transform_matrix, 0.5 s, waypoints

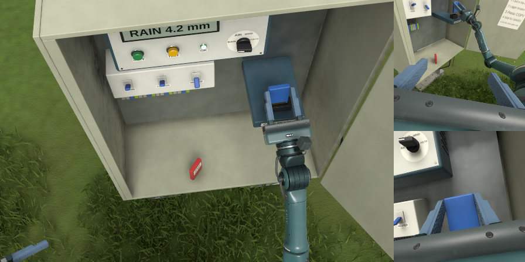R 663 -414 403, 91 5 40, 4 -100 3, 53. L 295 131 412, 46 -83 -31, -88 -48 -3, 110. Camera 77 -179 1343, 48 -2 -88, -11 -99 -4
right matrix: -0.405 0.037 0.914 0.663 0.013 -0.999 0.046 -0.414 0.914 0.031 0.404 0.403; gripper: 0.053
left matrix: 0.126 -0.877 0.464 0.295 -0.281 -0.480 -0.831 0.131 0.951 -0.026 -0.307 0.412; gripper: 0.110

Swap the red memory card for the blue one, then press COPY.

right matrix: -0.452 0.010 0.892 0.669 -0.001 -1.000 0.010 -0.427 0.892 0.003 0.452 0.401; gripper: 0.040
left matrix: 0.126 -0.877 0.464 0.295 -0.281 -0.480 -0.831 0.131 0.952 -0.026 -0.307 0.412
